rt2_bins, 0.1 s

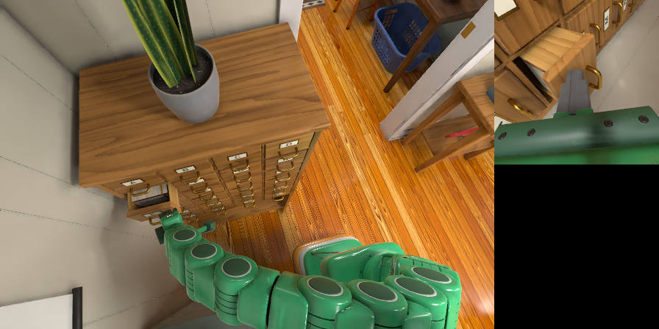R 407 662 1157, 62 37 -69, -75 1 -66, 0. Camera 221 417 1896, 36 -3 -93, -23 -97 -6

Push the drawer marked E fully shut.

0 140 128 128 126 125 127 255
